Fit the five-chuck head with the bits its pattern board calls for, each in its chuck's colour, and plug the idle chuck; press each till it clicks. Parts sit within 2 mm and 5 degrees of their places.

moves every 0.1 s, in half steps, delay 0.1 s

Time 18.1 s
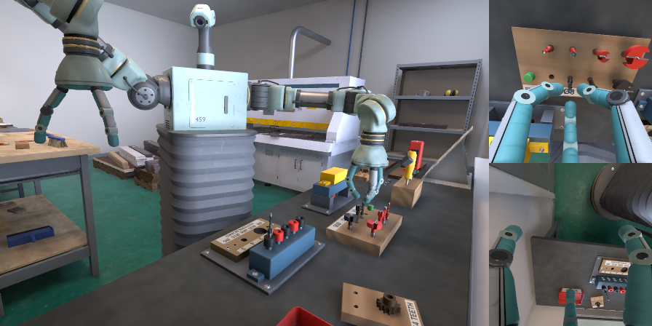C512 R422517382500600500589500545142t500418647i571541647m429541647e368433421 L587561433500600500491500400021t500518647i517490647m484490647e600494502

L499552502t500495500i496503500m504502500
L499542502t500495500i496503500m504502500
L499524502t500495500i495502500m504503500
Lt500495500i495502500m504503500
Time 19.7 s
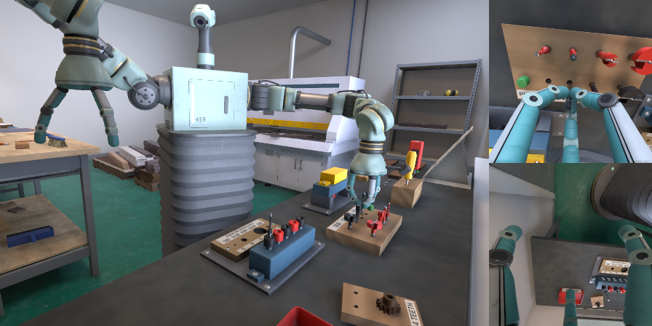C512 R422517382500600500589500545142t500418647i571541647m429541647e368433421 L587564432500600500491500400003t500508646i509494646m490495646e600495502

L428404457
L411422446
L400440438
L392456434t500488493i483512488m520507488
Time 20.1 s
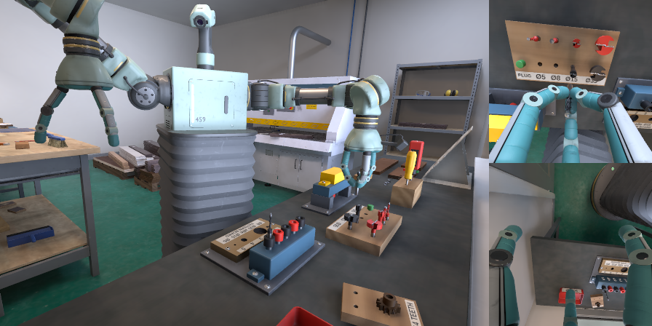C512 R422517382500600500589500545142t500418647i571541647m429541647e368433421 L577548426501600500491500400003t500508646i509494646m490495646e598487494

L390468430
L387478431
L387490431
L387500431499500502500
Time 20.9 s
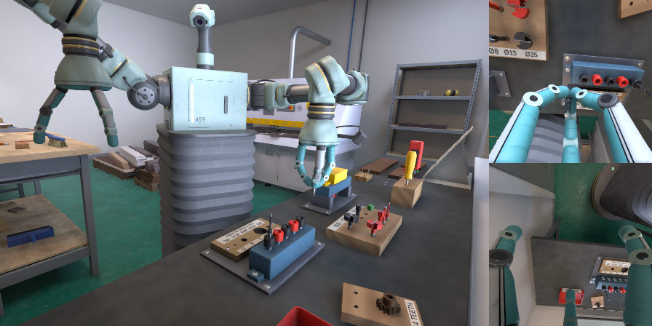C512 R422517382500600500589500545142t500418647i571541647m429541647e368433421 L540543402500600500491500400003t500508646i509495646m491495646e579485462

L481544492
L497526501
L503510504
hold
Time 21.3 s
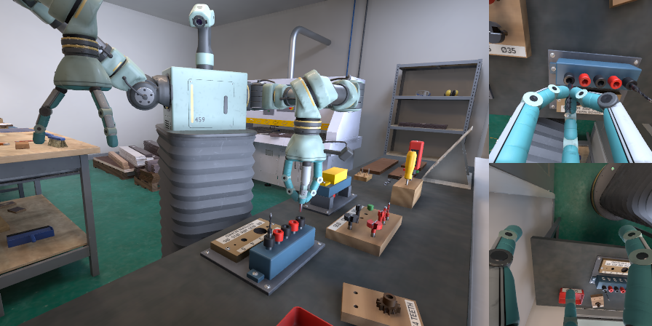C512 R422517382500600500589500546142t500418647i571541647m429541647e368433421 L534551398500600500491500400003t500508646i509495646m491495646e574491457

hold
hold
hold
hold
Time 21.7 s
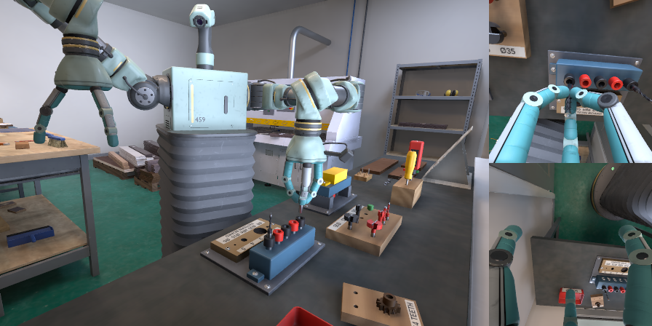C512 R422517382500600500589500546142t500418647i571541647m429541647e368433421 L535552398500600500491500400003t500508646i509495646m491495646e574491457

L502498505
L503498506
Li482511487m520506487
hold
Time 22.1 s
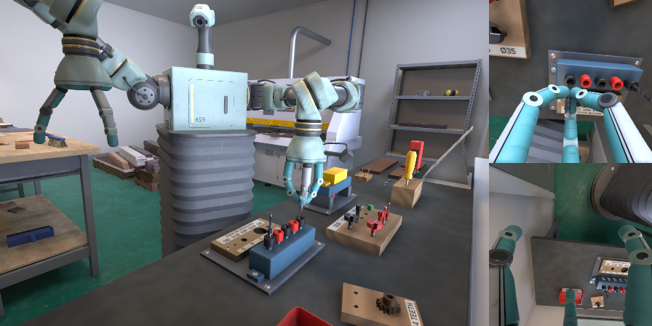C512 R422517382500600500589500545142t500418647i571541647m429541647e368433421 L535552399500600500491500400003t500508646i509495646m491495646e575491457

hold
L500504500504500502500
L501510498506500506500
L501512498
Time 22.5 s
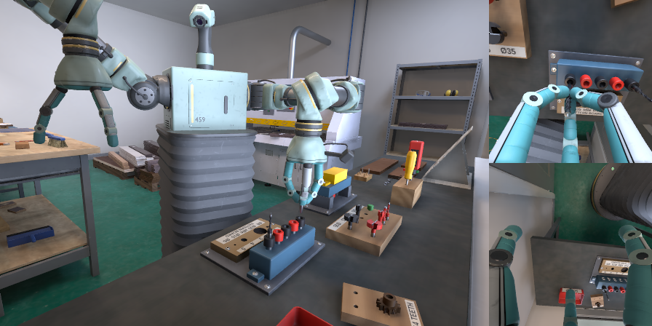C512 R422517382500600500589500546142t500418647i571541647m429541647e368433421 L535552398499600501491501400003t500508646i510495646m491494645e575491457

L502512501
L501516503
L501522503
L501518503
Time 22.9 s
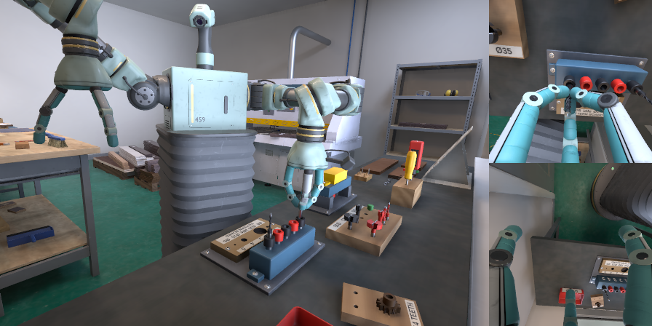C512 R422517382500600500589500545142t500418647i571541647m429541647e368433421 L535555398498600503491502400003t500507645i510495646m491494645e574493456

Li481510488m519507489
hold
hold
hold
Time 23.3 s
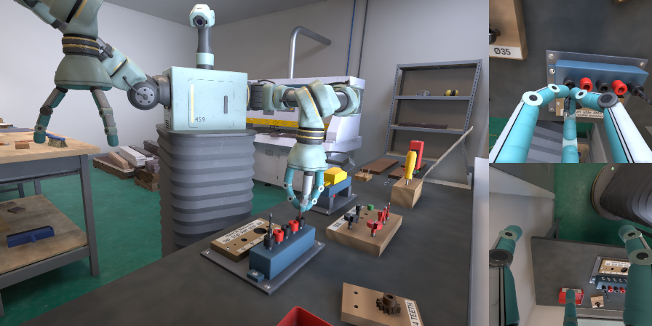C512 R422517382500600500589500546142t500418647i571541647m429541647e368433421 L535556398498600502491502400003t500507645i510496646m492494645e574493456

Li480509488m518508490
L500508504
L500506504
L499504506
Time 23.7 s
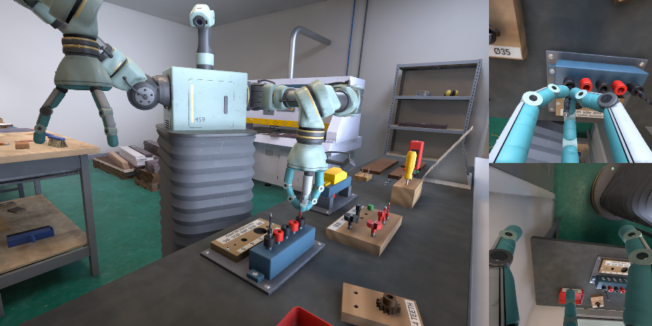C512 R422517382500600500589500545142t500418647i571541647m429541647e368433421 L535556398498600502491502400003t500507645i510495646m492494645e574493456

L499502506t500490494i479508487
L502500505
L504502505
L504500505
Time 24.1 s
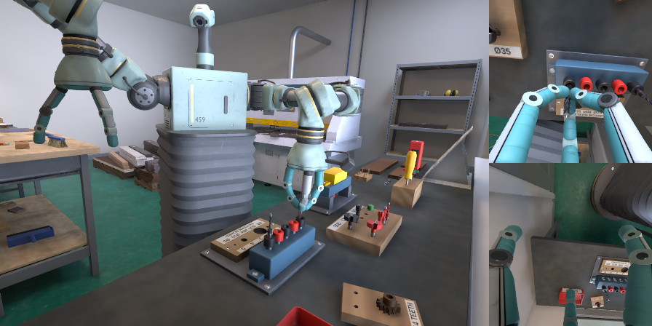C512 R422517382500600500589500545142t500418647i571541647m429541647e368433421 L535555398498600502491502400003t500507645i510495646m491494645e574493456

L504500502
hold
L502498501
L500496500t500490495i479509486m519509488
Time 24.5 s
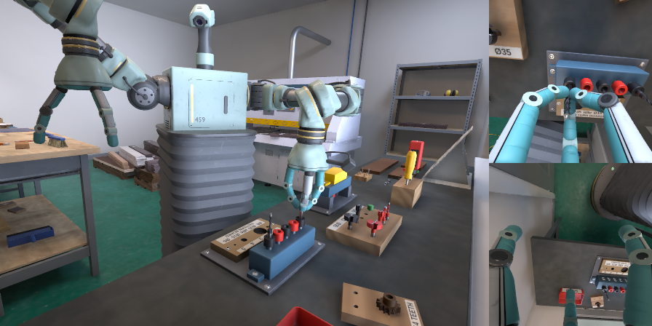C512 R422517382500600500589500545142t500418647i571541647m429541647e368433421 L535556398497600503491502400003t500507645i510495646m491494646e574493456

L499498502
L500502504
L500506504
L503508504
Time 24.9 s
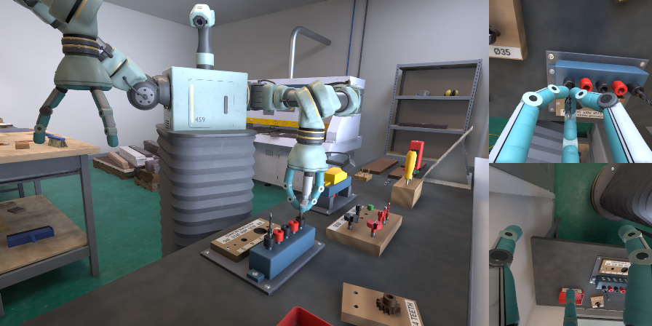C512 R422517382500600500589500545142t500418647i571541647m429541647e368433421 L535556398498600503491502400003t500507645i509495646m491494646e574494456

L501508503
L501510503
L500510504
L500510504i479508487
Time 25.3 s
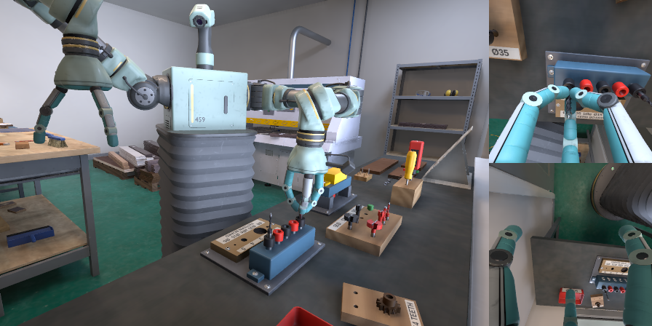C512 R422517382500600500589500546142t500418647i571541647m429541647e368433421 L535557398498600502491502400003t500507645i509495646m491494646e574494456

hold
L501504503
L501504503
L501506503
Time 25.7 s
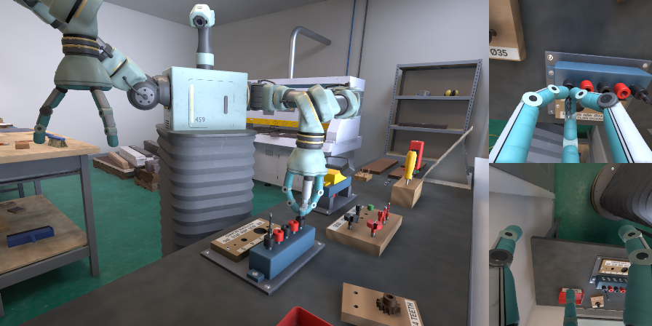C512 R422517382500600500589500545142t500418647i571541647m429541647e368433421 L535558398498600502491502400003t500507645i509494646m490494646e574495456

hold
L503506504
L502508505
hold
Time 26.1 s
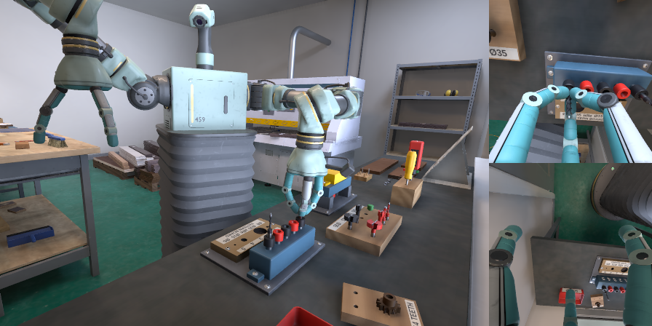C512 R422517382500600500589500545142t500418647i571541647m429541647e368433421 L535558398498600502491502400003t500507645i509494646m490494646e574495456

L500508504m520507488
L501508503
hold
hold
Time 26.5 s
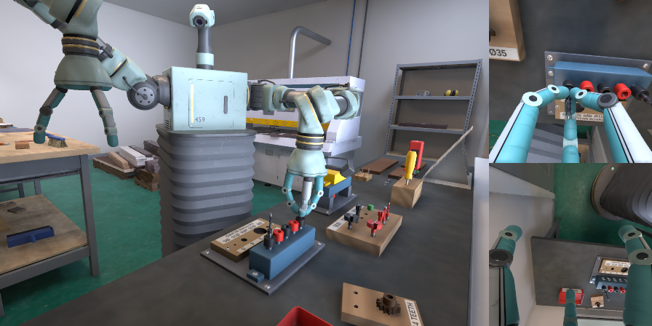C512 R422517382500600500589500545142t500418647i571541647m429541647e368433421 L535559398498600502491502400003t500507645i509494646m491494645e574495456

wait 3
L502506505
L502504505
hold
hold
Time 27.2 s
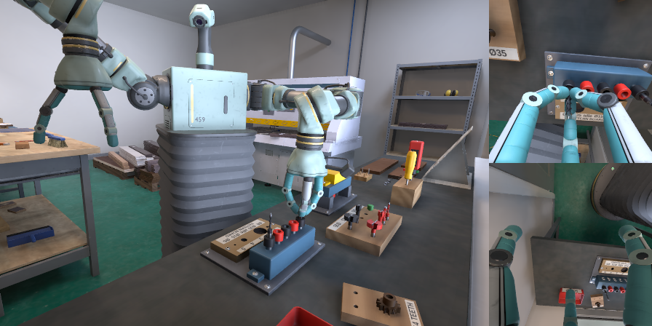C512 R422517382500600500589500545142t500418647i571541647m429541647e368433421 L535559398498600502491502400003t500507645i509494646m491494646e574495456

hold
L501498503
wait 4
L501506503
L501516503i478509485m521507487
L501524503
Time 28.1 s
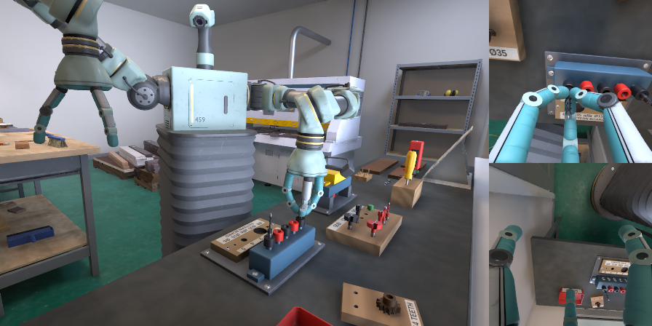C512 R422517382500600500589500546142t500418647i571541647m429541647e368433421 L535559398498600502491502400003t500507645i509494645m491494645e574495456

L501530503
L503528504
hold
Lt500487493i482511489m519512488
hold
